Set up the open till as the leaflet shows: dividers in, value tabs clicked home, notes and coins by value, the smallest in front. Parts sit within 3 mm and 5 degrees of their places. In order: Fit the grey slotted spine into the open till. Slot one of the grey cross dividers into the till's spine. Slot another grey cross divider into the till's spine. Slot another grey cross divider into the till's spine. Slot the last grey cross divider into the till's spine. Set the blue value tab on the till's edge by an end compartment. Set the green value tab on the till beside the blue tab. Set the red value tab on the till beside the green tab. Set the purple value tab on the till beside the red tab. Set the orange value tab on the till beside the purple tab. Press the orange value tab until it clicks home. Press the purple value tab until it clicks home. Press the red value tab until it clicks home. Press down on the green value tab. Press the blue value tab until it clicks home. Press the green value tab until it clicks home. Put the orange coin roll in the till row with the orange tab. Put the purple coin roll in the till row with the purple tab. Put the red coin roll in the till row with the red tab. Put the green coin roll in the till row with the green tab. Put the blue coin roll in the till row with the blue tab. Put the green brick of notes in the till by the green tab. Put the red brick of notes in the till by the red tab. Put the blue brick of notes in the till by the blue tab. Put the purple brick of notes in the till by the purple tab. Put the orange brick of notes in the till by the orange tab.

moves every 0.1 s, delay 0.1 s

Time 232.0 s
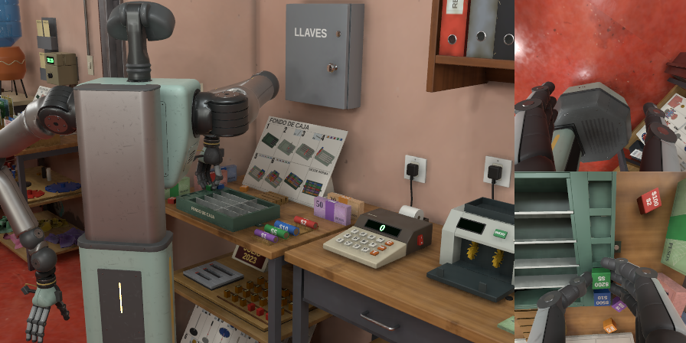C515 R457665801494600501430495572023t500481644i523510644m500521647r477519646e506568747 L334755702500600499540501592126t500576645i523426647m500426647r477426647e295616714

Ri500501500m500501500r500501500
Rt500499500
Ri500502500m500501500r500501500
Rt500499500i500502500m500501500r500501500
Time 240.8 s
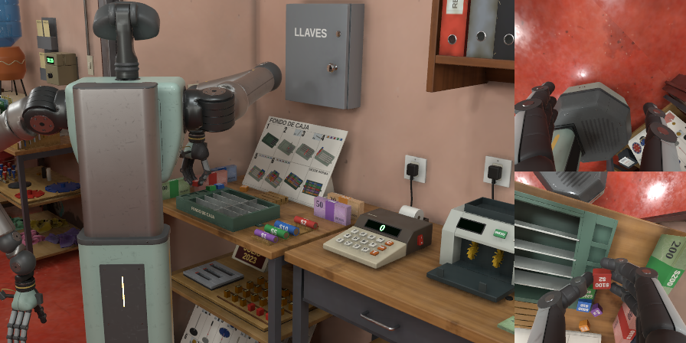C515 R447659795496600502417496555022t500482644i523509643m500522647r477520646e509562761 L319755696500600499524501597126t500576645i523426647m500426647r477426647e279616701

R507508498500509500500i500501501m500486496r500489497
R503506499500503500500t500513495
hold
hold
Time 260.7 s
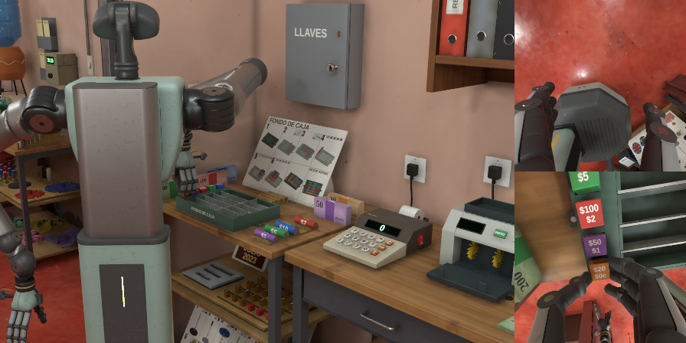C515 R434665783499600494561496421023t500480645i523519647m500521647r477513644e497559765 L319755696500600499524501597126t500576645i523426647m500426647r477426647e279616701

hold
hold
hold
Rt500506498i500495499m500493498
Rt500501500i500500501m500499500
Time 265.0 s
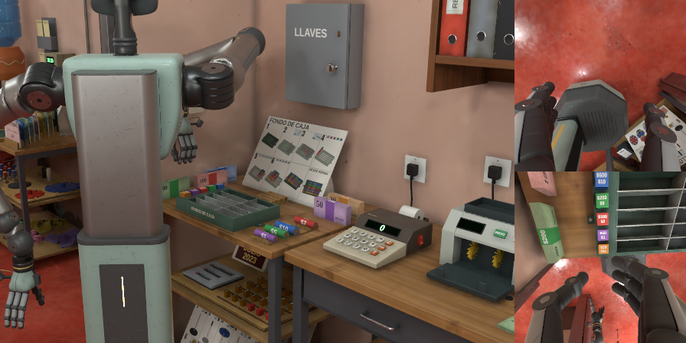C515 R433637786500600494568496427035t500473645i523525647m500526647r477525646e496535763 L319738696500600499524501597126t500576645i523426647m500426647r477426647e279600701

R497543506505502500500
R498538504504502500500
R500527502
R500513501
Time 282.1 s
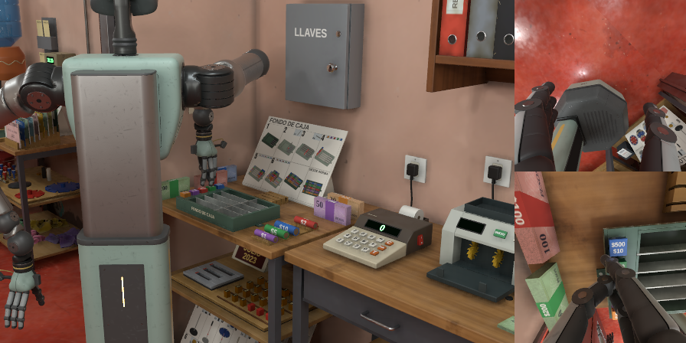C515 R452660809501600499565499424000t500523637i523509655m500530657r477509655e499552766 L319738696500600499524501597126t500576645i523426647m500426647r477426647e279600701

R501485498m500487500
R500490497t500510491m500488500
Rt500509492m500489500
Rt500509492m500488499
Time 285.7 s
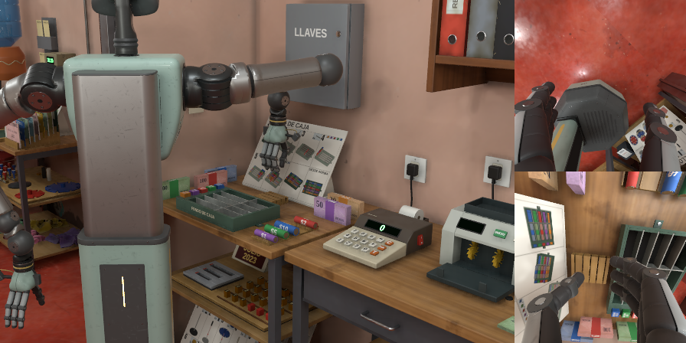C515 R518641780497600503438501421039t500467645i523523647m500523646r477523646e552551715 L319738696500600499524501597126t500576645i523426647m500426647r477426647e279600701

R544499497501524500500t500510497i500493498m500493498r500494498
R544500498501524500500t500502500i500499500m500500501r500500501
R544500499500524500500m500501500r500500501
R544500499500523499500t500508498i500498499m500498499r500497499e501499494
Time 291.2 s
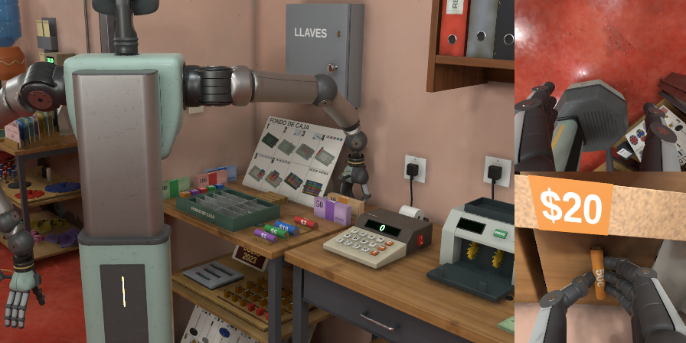C515 R589677780504600506423500564010t500485644i523512646m500512646r477511646e549567721 L319738696500600499524501597126t500576645i523426647m500426647r477426647e279600701

R499494498
R499487498500499500500
R498475497500495502500
R495462494499490505500
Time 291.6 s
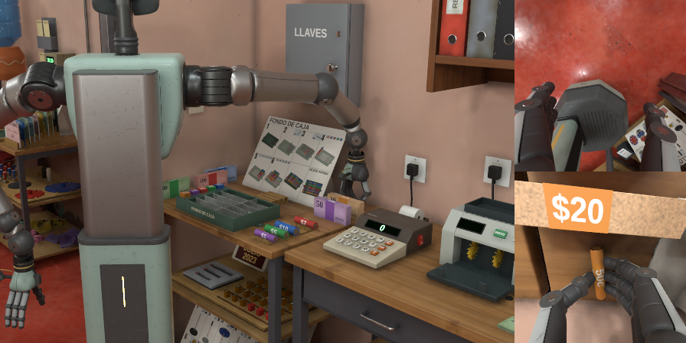C515 R589673780504600506422499563010t500485644i523512646m500512646r477511646e550566720 L319738696500600499524501597126t500576645i523426647m500426647r477426647e279600701

R488455489499485507500
R477458483498481508500
R465464482497480507500
R453472487497480504500
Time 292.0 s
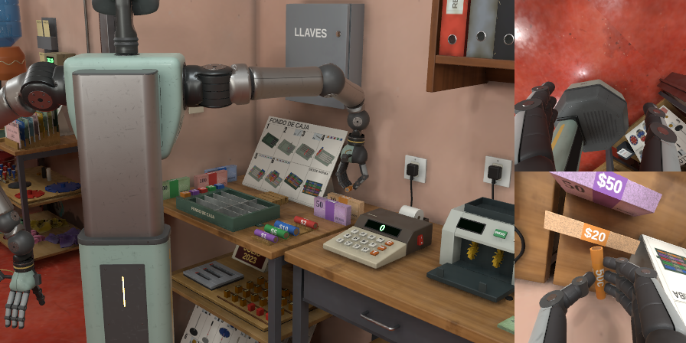C515 R582656774493600503410492543010t500485644i523512646m500512646r477511646e553559712 L319738696500600499524501597126t500576645i523426647m500426647r477426647e279600701

R445478493497480500500
R441482498498480498500
R440485503500480498500
R440488506502480498500
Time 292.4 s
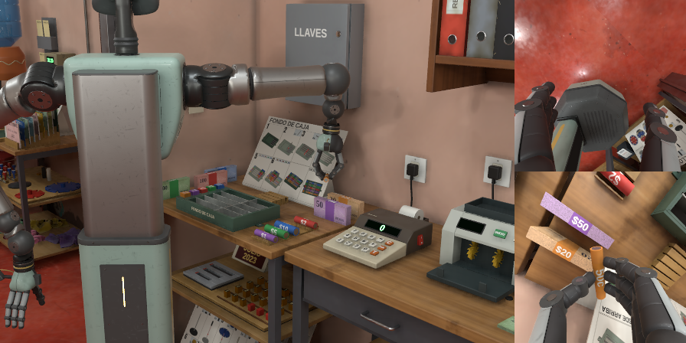C515 R558647773493600498401493514010t500485644i523512646m500512646r477511646e556557704 L319738696500600499524501597126t500576645i523426647m500426647r477426647e279600701

R440490508503480498500
R440491508503479499500e495493515
R441492509503479500500e493489520
R441494510503480500500
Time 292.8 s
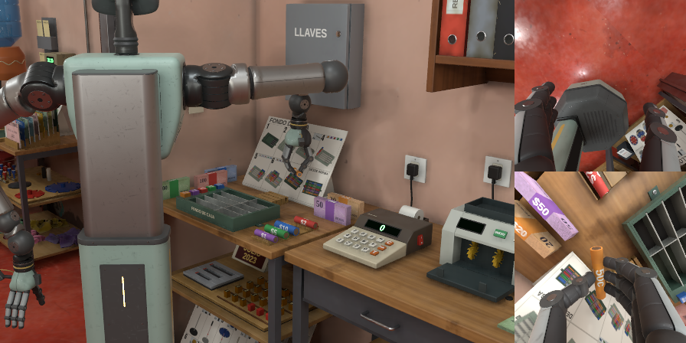C515 R536643776497600500401497487010t500485644i523512646m500512646r477511646e555556707 L319738696500600499524501597126t500576645i523426647m500426647r477426647e279600702

R442495511502480500500
R442497513502479501500
R443499515502479501500
R444500517502479501500e475489541
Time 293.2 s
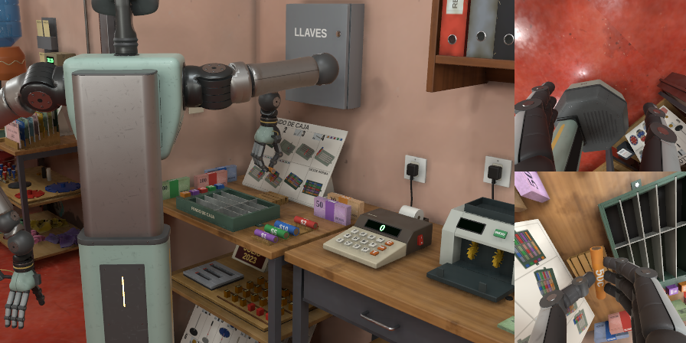C515 R506642783496600503412498453010t500485644i523512646m500512646r477511646e550551720 L319738696500600499524501597126t500576645i523426647m500426647r477426647e279600701

R445501520501479500500e472491543
R446502522501479500500e466493544
R448505525501480501500
R449506528501480501500
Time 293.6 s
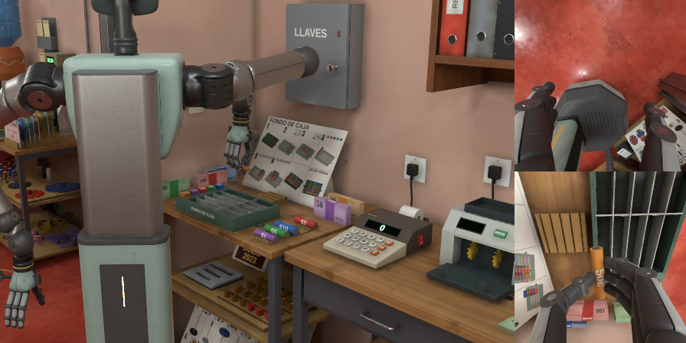C515 R485643791496600503428499430010t500485644i523512646m500512646r477511646e537548739 L319738696500600499524501597126t500576645i523426647m500426647r477426647e279600701

R450507529501480501500
R453508531501480501500
R455510532501480500500
R456510532501481500500
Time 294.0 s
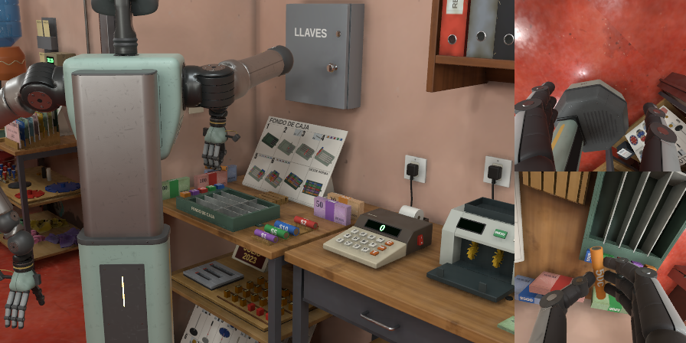C515 R463647805494600502453499412010t500485644i523512646m500512646r477511646e518549756 L319738696500600499524501597126t500576645i523426647m500426647r477426647e279600701

R464509527501485500500
R474506519501489501500
R486503511501493501500
hold
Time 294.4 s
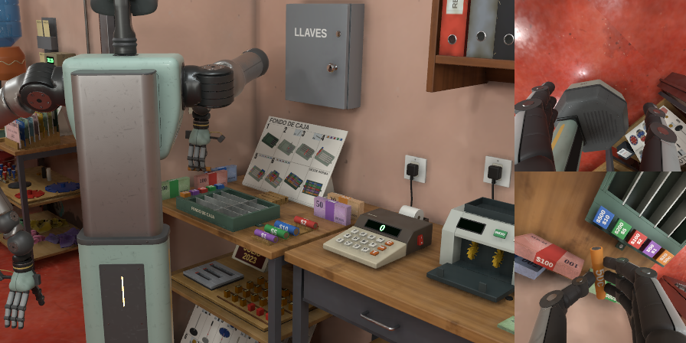C515 R446651817493600501475499403010t500485644i523512646m500512646r477511646e499551766 L319738696500600499524501597126t500576645i523426647m500426647r477426647e279600701

hold
hold
hold
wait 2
R502500499
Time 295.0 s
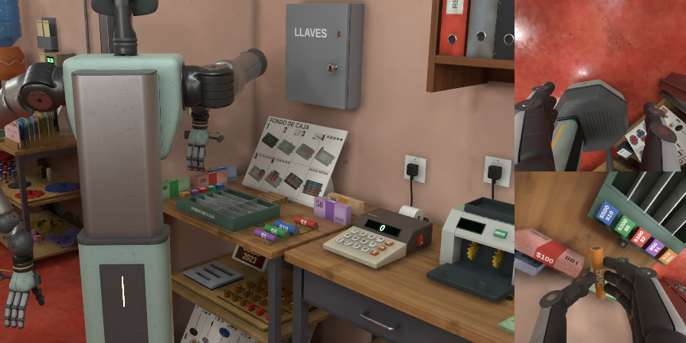C515 R445651818493600501478500402010t500485644i523512646m500512646r477511646e497552766 L319738696500600499524501597126t500576645i523426647m500426647r477426647e279600701

hold
R502499499
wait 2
B500500499
B497496490
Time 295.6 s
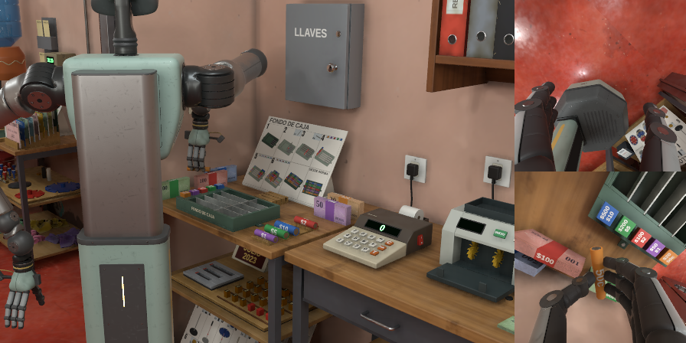C515 R445652818493600501478500403010t500485644i523512646m500512646r477511646e497552766 L319738696500600499524501597126t500576645i523426647m500426647r477426647e279600701

B491490473
B484484456
B480480446
B479479442
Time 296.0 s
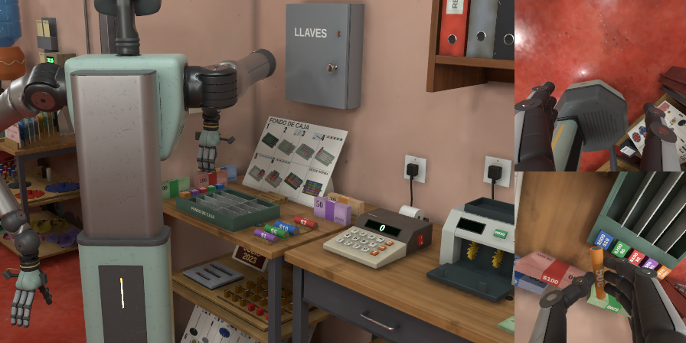C515 R460652812494600501470499404010t500485644i523512646m500512646r477511646e509552756 L325739700501600499531501595126t500576645i523426647m500426647r477426647e286600708

B480480445
B484484454
B491490472
B496496487
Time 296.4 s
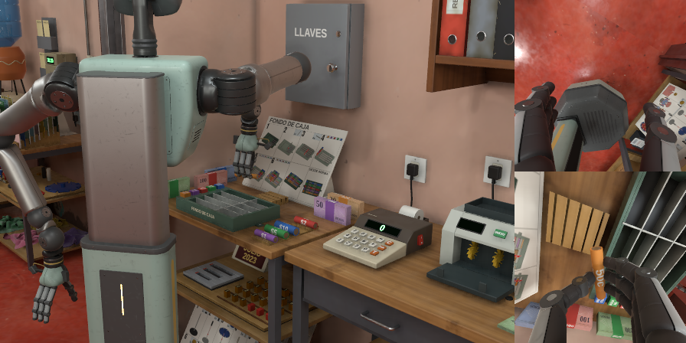C515 R493651792493600503455500411010t500485644i523512646m500512646r477511646e531552730 L341738704500600499546501589126t500576645i523426647m500426647r477426647e303600719

B496494485
B493487470
B488479454
B485475444
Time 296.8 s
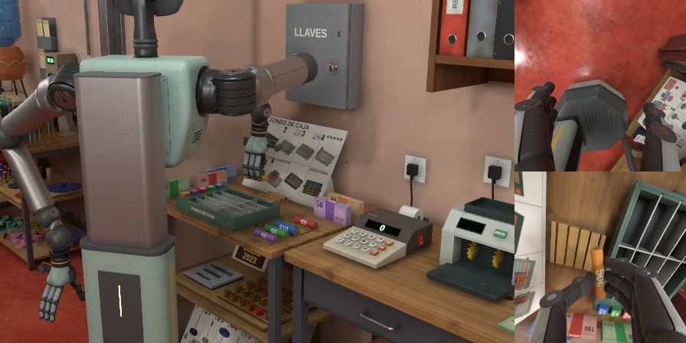C515 R503652786494600503450499414010t500485644i523512646m500512646r477511646e538552720 L347739707501600499552501585126t500576645i523426647m500426647r477426647e311600724

B484473441
B486476448
B490483462
B495492479
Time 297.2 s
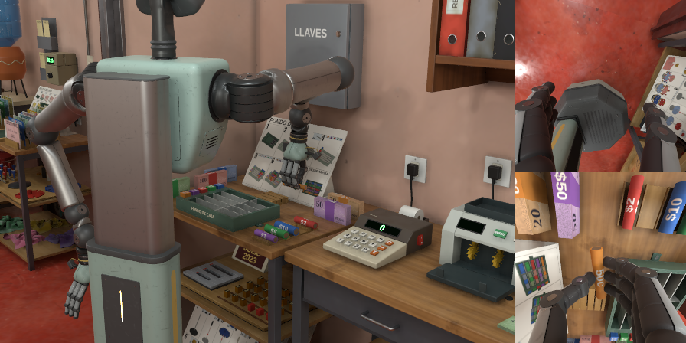C515 R536652760494600505436500423010t500485644i523512646m500512646r477511646e557552690 L367738709500600500565501576126t500576645i523426647m500426647r477426647e333600732

Rt500524488i500487494m500484493
hold
hold
hold
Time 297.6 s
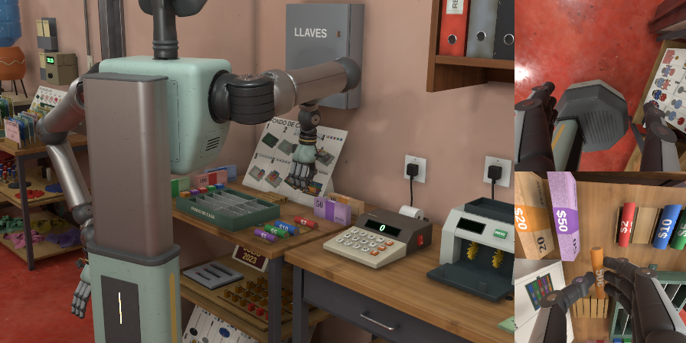C515 R540652755494600504433500426010t500484644i523512646m500512646r477511646e560552684 L370738710500600499568501573126t500576645i523426647m500426647r477426647e338600734

hold
hold
hold
hold
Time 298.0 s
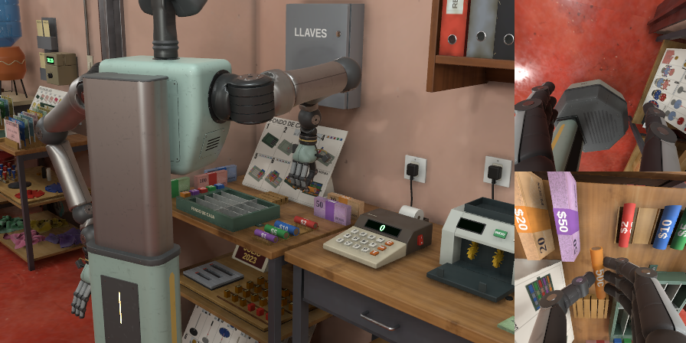C515 R540652754494600505433500426010t500484644i523512646m500512646r477511646e560552684 L371738710500600499568501573126t500576645i523426647m500426647r477426647e338600734

hold
R500500499
R499506502500501500500
R497514507500503500500
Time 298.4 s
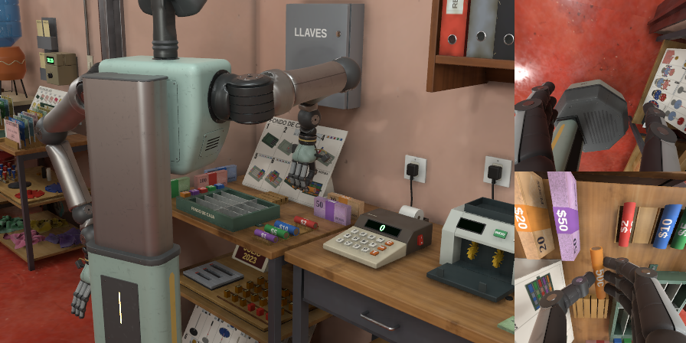C515 R540652755494600504433500426010t500484644i523512646m500512646r477511646e560552684 L371738710500600499568501573126t500576645i523426647m500426647r477426647e338600734

R494525513500506500500
R493532517501508499500
R493533516501506499500
R495528512501504500500
